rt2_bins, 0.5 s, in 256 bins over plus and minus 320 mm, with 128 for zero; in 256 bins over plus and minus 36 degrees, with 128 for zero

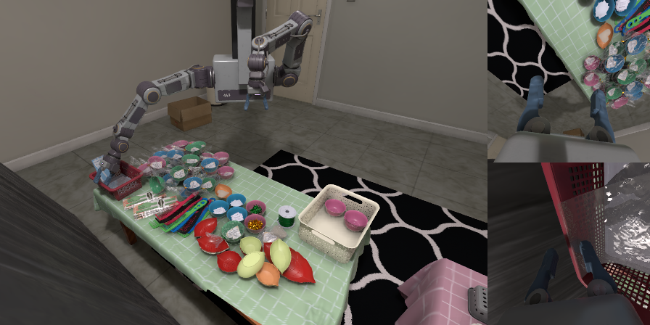R 391 -660 95, 56 -44 -71, -55 44 -71, 34. L 309 37 391, 0 0 -100, 0 -100 0, 72. Base. Camera 1315 -72 770, -84 5 -55, 6 100 -1

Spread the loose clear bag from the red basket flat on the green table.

0 128 128 128 128 128 128 255 128 128 128 128 128 128 0 128 128 128
